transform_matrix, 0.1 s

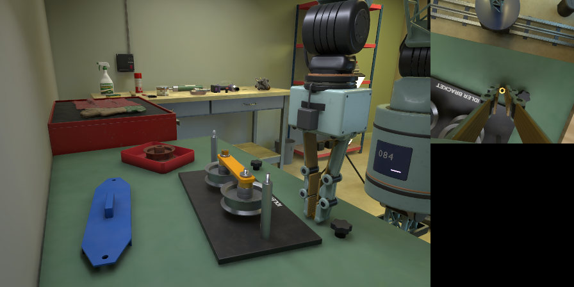R 698 199 29, 0 0 -100, -7 100 0, 15. Camera 1119 573 314, -43 -86 -28, -89 45 0
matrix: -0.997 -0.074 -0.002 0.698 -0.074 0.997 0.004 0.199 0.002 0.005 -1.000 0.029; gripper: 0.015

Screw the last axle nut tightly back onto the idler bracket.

matrix: -0.982 -0.188 -0.002 0.699 -0.188 0.982 0.004 0.199 0.002 0.005 -1.000 0.045; gripper: 0.000
